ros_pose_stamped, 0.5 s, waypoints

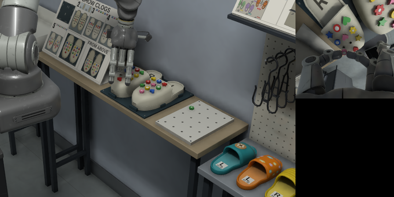R 536 207 87, -8 5 -99, -54 -84 0, 11, tips 0 -19 158, 30 101 174, 0 15 160, -30 101 173. Camera -350 -1234 941, 50 71 -50, 83 -56 4
pose: {position: {x: 0.5361, y: 0.2071, z: 0.0871}, orientation: {x: -0.958, y: 0.283, z: 0.048, w: 0.014}}
gripper: {position: 0.0109}
thumb: {thumb_x: 0.0000, thumb_y: -0.0193, thumb_z: 0.1578}
index: {index_x: 0.0303, index_y: 0.1005, index_z: 0.1740}
middle: {middle_x: 0.0000, middle_y: 0.0148, middle_z: 0.1599}
ring: {ring_x: -0.0303, ring_y: 0.1009, ring_z: 0.1734}

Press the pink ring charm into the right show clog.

pose: {position: {x: 0.5372, y: 0.2088, z: 0.0811}, orientation: {x: -0.958, y: 0.282, z: 0.049, w: 0.016}}
gripper: {position: 0.0000}
thumb: {thumb_x: 0.0000, thumb_y: -0.0157, thumb_z: 0.1558}
index: {index_x: 0.0303, index_y: 0.1004, index_z: 0.1740}
middle: {middle_x: 0.0000, middle_y: 0.0107, middle_z: 0.1579}
ring: {ring_x: -0.0303, ring_y: 0.1006, ring_z: 0.1736}
